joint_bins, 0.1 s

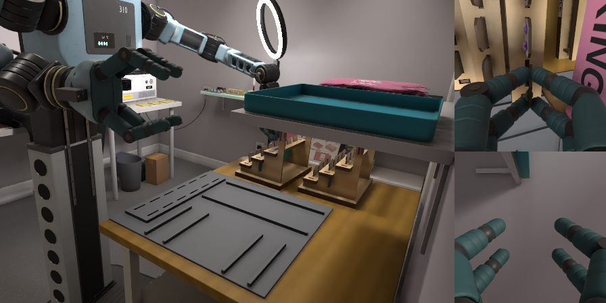R joints 53 96 -80 119 -64 -30 148, 552 -389 403, 99 14 -1, 1 0 100, 48, tips 18 -32 131, 19 32 131, -19 32 131, -19 -32 131. L joints 53 65 -69 93 -110 63 15, 523 344 174, 26 -7 -96, 93 -24 27, 0, tips 19 7 130, 19 -7 131, -19 -7 130, -19 7 130. Torso joints 807. Base. Camera 785 -735 470, -36 88 -31, 92 40 5

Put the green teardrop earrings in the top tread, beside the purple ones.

128 128 128 128 128 128 128 110 128 128 128 128 128 128 128 128 128 128 128 128 128 128 128 128 128 128 128 0 128 128 128 128 128 128 128 128 128 128 128 128 128 128 128 128
